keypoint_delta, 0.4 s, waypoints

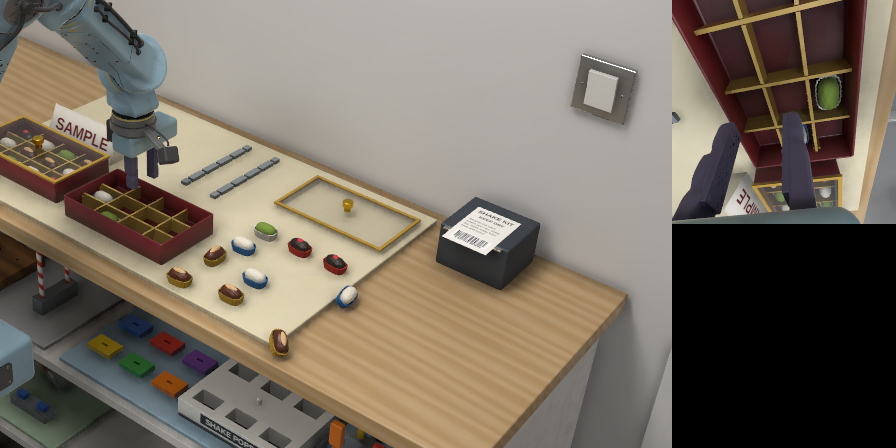R -246 880 1480, 0 100 0, -57 0 -82, 34. Camera 1850, 4 54 84, 100 -8 0

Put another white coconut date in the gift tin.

R646505434499500499500499498
